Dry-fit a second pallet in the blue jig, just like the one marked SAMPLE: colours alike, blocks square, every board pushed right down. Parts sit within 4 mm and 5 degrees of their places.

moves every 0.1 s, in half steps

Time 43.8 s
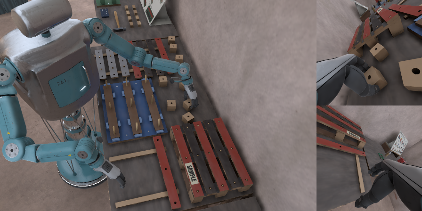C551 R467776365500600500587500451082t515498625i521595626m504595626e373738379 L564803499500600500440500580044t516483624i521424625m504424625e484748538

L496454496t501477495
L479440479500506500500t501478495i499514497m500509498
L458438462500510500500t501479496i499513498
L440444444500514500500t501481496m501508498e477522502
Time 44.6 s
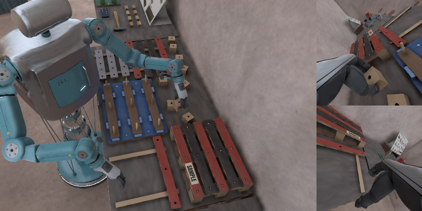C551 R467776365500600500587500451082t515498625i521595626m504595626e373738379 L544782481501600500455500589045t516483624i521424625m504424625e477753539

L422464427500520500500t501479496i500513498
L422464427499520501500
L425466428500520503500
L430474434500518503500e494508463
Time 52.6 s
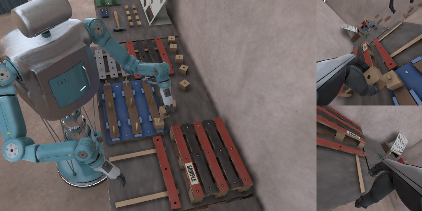C551 R467776365500600500587500451082t515498625i521595626m504595626e373738378 L526772462501600500457500590045t515483624i521423625m504423625e474757530

L392484463501516501500t501479496i500513498m501508498
L390492461501518501500
L392498463500518503500
L396506464499516501500e458524483
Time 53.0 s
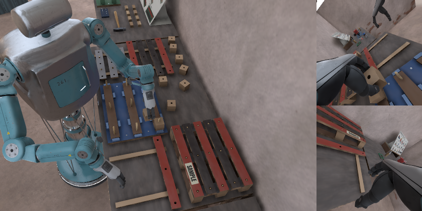C551 R467776365500600500587500451082t515498625i521595626m504595626e373738378 L500770453500600500469500595045t515483624i521423625m504423625e468761529

L404514467499514501500
L433524476500510500500
L464530487501506501500
L486524496
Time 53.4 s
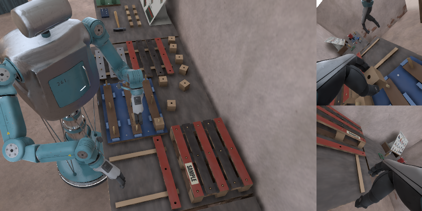C551 R467776365500600500587500451082t515498625i521595626m504595626e373738378 L488775449501600500475500597045t515483624i521423625m504423625e460765527

L496512498
hold
hold
hold
L500502503
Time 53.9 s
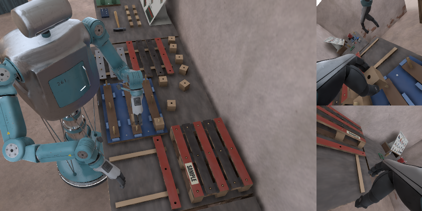C551 R467776365500600500587500451082t515498625i521595626m504595626e373738378 L487776449500600500475500597045t515483624i521423625m504423625e460766528

L500508503497502500500
L500516503
L500522503
L500532500
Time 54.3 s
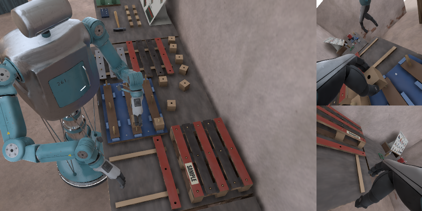C551 R467776365500600500587500451082t515498625i521595626m504595626e373738378 L487779449500600499476501597045t515483624i521423625m504423625e458766530

L500544500
L500556500
L500562500
L500556500
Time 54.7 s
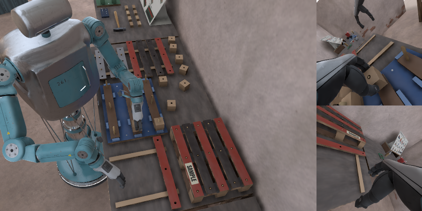C551 R467776365500600500587500451082t515498625i521595626m504595626e373738378 L487792449500600499476501597045t515483624i521423625m504423625e454768533

L500544500
L500524500
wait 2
Lt501484498i500510499m500506499
L500500500t500495500i500503500m500502500
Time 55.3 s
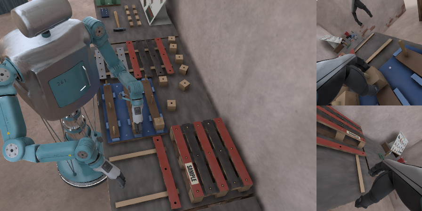C551 R467776365500600500587500451082t515498625i521595626m504595626e373738378 L488796449500600499476501597045t515483624i521423625m504423625e453768535

Lt500501500i500499500m500499500
L500496500t500501500i500499500m500499500
L500488500t500501500i500498500m500498500
L500478500t500502500i500498500m500498500
L501464501t500506500i500495500m500495500
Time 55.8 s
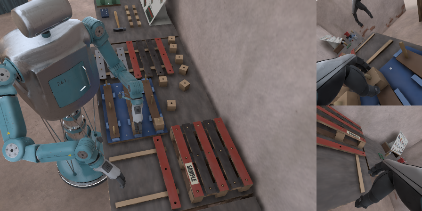C551 R467776365500600500587500451082t515498625i521595626m504595626e373738378 L487794449500600499476501597050t515486625i521421626m504421626e453768534

L503454503t500510500i500490500m500490500
L513450512500502500500e520492493
L527452524
L546462542500506500500
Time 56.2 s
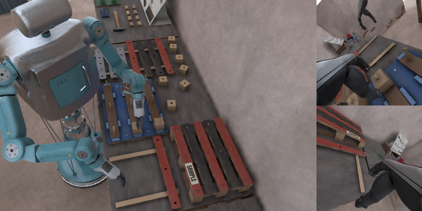C551 R467776365500600500587500451082t515498625i521595626m504595626e373738378 L490784452500600499477501597069t515495625i521411626m504411626e458766534

L560474559500508500500
L571484571501510501500
L575490572501510501500e534474542
L577494571501508499500e529476539
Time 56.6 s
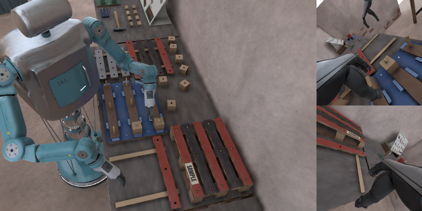C551 R467776365500600500587500451082t515498625i521595626m504595626e373738379 L504780465500600499484500599070t515496625i521411626m504411625e466761542

L575502572501508499500e525476537
L574514571500510500500
L572526569500510500500
L572534569501508499500
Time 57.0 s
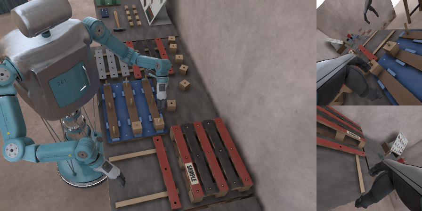C551 R467776365500600500587500451082t515498625i521595626m504595626e373738379 L518781478500600499490501599070t515496625i521411626m504411625e471756549

L571536568501508499500
L566540565500508500500
L559544557500508500500
L542542541
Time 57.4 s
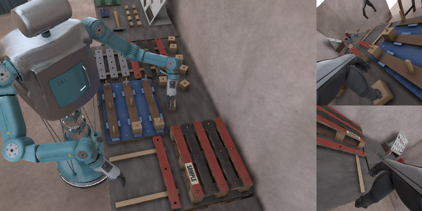C551 R467776365500600500587500451082t515498625i521595626m504595626e373738379 L534790494499600499497501600070t515496625i521411626m504411625e476751552

L524536524501502499500
L509522510
hold
hold
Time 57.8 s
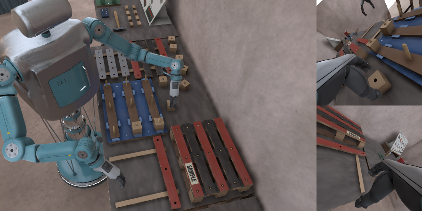C551 R467776365500600500587500451082t515498625i521595626m504595626e373738379 L537795497500600500498500600070t515496625i521411626m504411625e477751551

L500500500
L500504500t500498500i500501500m500503500
L500526500500502500500t500493500i500507500m500508500
L500546500t500489500i500510500m500512500
